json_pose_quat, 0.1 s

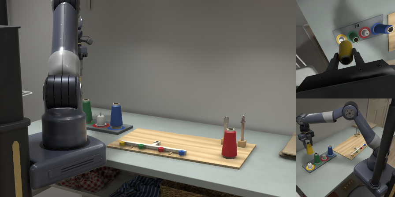R 441 420 241, 0 -1 -100, 22 -98 1, 43. Camera -758 -1106 544, 73 65 -21, 67 -74 0
{"arm": {"position": [0.441, 0.420, 0.241], "rotation": [0.004, 0.994, 0.111, -0.002], "gripper": 0.043}}

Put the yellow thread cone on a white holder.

{"arm": {"position": [0.435, 0.443, 0.224], "rotation": [0.002, 0.994, 0.111, -0.002], "gripper": 0.037}}
